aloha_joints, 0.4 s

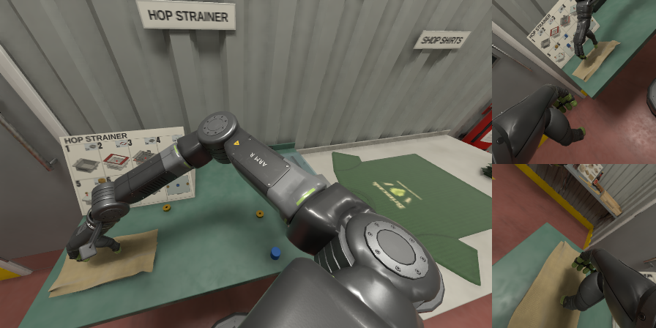R joints 96 8 -115 82 86 -30 19, 494 106 59, 1 1 -100, 49 87 1, 63, tips 15 8 125, 21 86 125, 4 87 126, -13 87 122, -28 89 109. L joints 47 92 -47 106 112 -57 -37, 391 414 153, 0 0 -100, -71 70 0, 46, tips 15 -17 124, 21 -77 125, 4 -77 125, -12 -77 121, -28 -80 109. Torso joints 329. Base. Head -43 39. Camera 63 -55 571, 55 -54 -64, -69 -73 1
[0.821, 1.600, -0.819, 1.841, 1.956, -1.002, -0.647, 0.48, 0.015, -0.017, 0.124, 0.021, -0.077, 0.125, 0.004, -0.077, 0.125, -0.012, -0.077, 0.121, -0.028, -0.080, 0.109, 1.678, 0.147, -2.008, 1.433, 1.496, -0.524, 0.340, 0.66, 0.015, 0.008, 0.125, 0.021, 0.086, 0.125, 0.004, 0.087, 0.126, -0.013, 0.087, 0.122, -0.028, 0.089, 0.109, 0.329, 0.000, 0.000, 0.000, -0.756, 0.679]

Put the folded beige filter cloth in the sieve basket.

[0.824, 1.597, -0.816, 1.842, 1.952, -1.009, -0.642, 0.48, 0.015, -0.016, 0.124, 0.021, -0.078, 0.125, 0.004, -0.077, 0.125, -0.012, -0.078, 0.121, -0.028, -0.080, 0.109, 1.593, 0.121, -2.007, 1.345, 1.558, -0.495, 0.178, 0.66, 0.015, 0.009, 0.125, 0.021, 0.086, 0.125, 0.004, 0.087, 0.126, -0.013, 0.087, 0.122, -0.028, 0.089, 0.110, 0.328, 0.000, 0.000, 0.000, -0.754, 0.679]
